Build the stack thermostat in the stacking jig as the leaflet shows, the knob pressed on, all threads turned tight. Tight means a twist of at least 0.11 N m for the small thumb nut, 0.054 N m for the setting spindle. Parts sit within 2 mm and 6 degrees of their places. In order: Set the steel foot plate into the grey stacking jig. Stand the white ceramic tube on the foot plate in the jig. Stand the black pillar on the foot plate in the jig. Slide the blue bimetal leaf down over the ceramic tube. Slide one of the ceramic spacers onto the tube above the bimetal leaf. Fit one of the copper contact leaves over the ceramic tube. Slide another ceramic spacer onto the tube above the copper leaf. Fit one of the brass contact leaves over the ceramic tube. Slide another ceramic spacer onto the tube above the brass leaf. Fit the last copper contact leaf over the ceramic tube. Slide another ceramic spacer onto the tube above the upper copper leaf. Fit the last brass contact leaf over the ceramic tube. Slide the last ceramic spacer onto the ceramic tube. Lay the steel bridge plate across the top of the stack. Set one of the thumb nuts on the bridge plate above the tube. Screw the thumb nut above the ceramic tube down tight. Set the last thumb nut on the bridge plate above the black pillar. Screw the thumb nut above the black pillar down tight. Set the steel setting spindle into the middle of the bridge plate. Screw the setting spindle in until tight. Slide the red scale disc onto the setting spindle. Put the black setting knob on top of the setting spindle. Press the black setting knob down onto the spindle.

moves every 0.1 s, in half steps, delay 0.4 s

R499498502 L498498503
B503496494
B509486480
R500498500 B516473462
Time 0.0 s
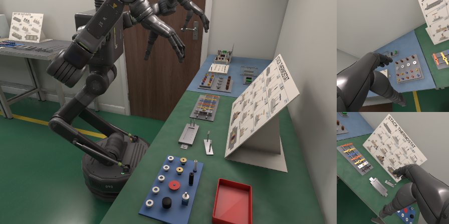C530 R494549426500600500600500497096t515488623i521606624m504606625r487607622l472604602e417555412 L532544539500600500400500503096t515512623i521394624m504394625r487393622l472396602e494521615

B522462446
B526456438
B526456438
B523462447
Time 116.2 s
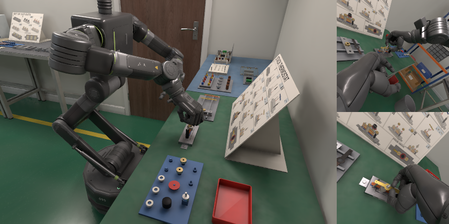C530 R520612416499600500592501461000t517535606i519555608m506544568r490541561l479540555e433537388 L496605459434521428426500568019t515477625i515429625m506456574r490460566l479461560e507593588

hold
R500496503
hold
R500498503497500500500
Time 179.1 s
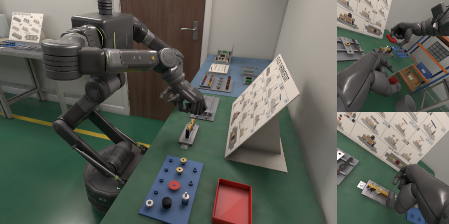C530 R520600416500600500594500465008t518530606i518563607m506543574r490540566l479539559e428540386 L496605459434521428426500568019t515477625i515429625m506456574r490460566l479461560e507594588

Rt500468507i504528504m500553536
Rt497480500i506514499m502546516
Rt497489498i504505499m502526502
hold
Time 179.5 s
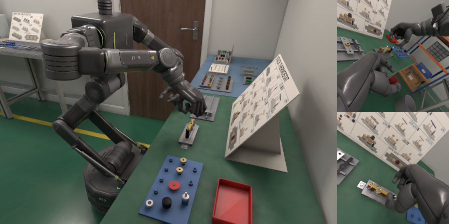C530 R520600416500600500594500465036t518516621i516583624m505549600r490540566l479539559e428540386 L496605459434521428426500568019t515477625i515429625m506456574r490460566l479461560e507594588

hold
R496496495t500507501i500495501m500495499e491492499
R492496484500502500500t500513501i500489501m500489500 Le503490500
R486496468500504500500t500515501i500489500m500488500
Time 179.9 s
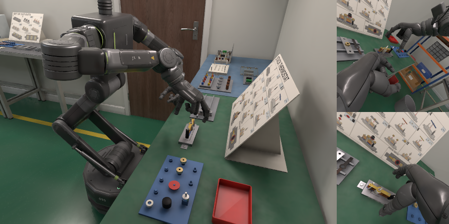C530 R520600416500600500594500465096t515488623i523605624m506604626r490540566l479539559e428540386 L496605459434521428426500568019t515477625i515429625m506456574r490460566l479461560e507594588

R480498453500506500500t500513500i500493499m500488500
R474494434500508500500t500512500i500492499m500488500
R467494419500512500500t500514500i500489500m500488500
R463496411500514500500t500513500i500488500m500488500
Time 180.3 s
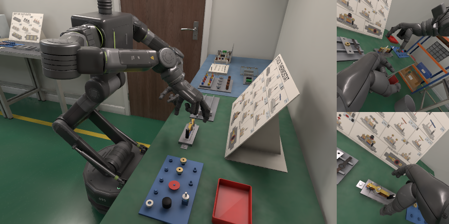C530 R519600414500600500593500464083t515498624i524596627m506597625r490540566l479539559e426540386 L496605459434521428426500568019t515477625i515429625m506456574r490460566l479461560e507593588

R461496410498514499500t500510500i500488500m500488500
R462494409498516499500t500509500i500488500m500488500
R462494406500516500500t500501500i500495500m500499500
R462494406500518500500t500503499i500498499m500498499r500500499l500500499
